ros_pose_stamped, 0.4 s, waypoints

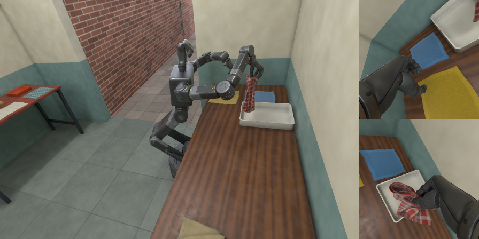R 540 -106 352, -14 -4 -99, 94 32 -14, 0, tips 19 35 126, 22 51 126, 2 47 125, -12 44 119, -27 49 109. L 439 229 203, -8 4 -100, -99 9 8, 43, tips 15 -18 124, 21 -76 126, 4 -76 126, -13 -76 122, -28 -78 109. Base. Camera 246 -1442 986, -17 80 -58, 98 12 -13
right_pose: {position: {x: 0.5398, y: -0.1062, z: 0.3518}, orientation: {x: -0.582, y: -0.810, z: 0.058, w: 0.043}}
right_gripper: {position: 0.0000}
right_thumb: {thumb_x: 0.0188, thumb_y: 0.0352, thumb_z: 0.1259}
right_index: {index_x: 0.0218, index_y: 0.0507, index_z: 0.1258}
right_middle: {middle_x: 0.0024, middle_y: 0.0465, middle_z: 0.1249}
right_ring: {ring_x: -0.0119, ring_y: 0.0440, ring_z: 0.1194}
right_little: {little_x: -0.0271, little_y: 0.0491, little_z: 0.1087}
left_pose: {position: {x: 0.4387, y: 0.2294, z: 0.2034}, orientation: {x: 0.674, y: -0.738, z: -0.042, w: 0.016}}
left_gripper: {position: 0.0432}
left_thumb: {thumb_x: 0.0146, thumb_y: -0.0179, thumb_z: 0.1243}
left_index: {index_x: 0.0210, index_y: -0.0760, index_z: 0.1255}
left_middle: {middle_x: 0.0038, middle_y: -0.0762, middle_z: 0.1255}
left_ring: {ring_x: -0.0127, ring_y: -0.0758, ring_z: 0.1218}
left_little: {little_x: -0.0280, little_y: -0.0780, little_z: 0.1094}
base: {forward: 0.0000, left: 0.0000, turn_left: 0.000}

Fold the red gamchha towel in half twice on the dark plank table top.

right_pose: {position: {x: 0.5301, y: -0.1094, z: 0.3658}, orientation: {x: -0.547, y: -0.835, z: 0.056, w: 0.040}}
right_thumb: {thumb_x: 0.0197, thumb_y: 0.0757, thumb_z: 0.1056}
right_index: {index_x: 0.0191, index_y: 0.0295, index_z: 0.1152}
right_middle: {middle_x: 0.0054, middle_y: 0.0370, middle_z: 0.1195}
right_ring: {ring_x: -0.0112, ring_y: 0.0432, ring_z: 0.1195}
right_little: {little_x: -0.0271, little_y: 0.0496, little_z: 0.1092}
left_pose: {position: {x: 0.4383, y: 0.2301, z: 0.2028}, orientation: {x: 0.670, y: -0.741, z: -0.042, w: 0.016}}
left_gripper: {position: 0.0438}
left_thumb: {thumb_x: 0.0146, thumb_y: -0.0178, thumb_z: 0.1243}
left_index: {index_x: 0.0211, index_y: -0.0755, index_z: 0.1255}
left_middle: {middle_x: 0.0038, middle_y: -0.0759, middle_z: 0.1258}
left_ring: {ring_x: -0.0127, ring_y: -0.0759, ring_z: 0.1218}
left_little: {little_x: -0.0279, little_y: -0.0774, little_z: 0.1094}
base: {forward: -0.0001, left: -0.0001, turn_left: 0.000}
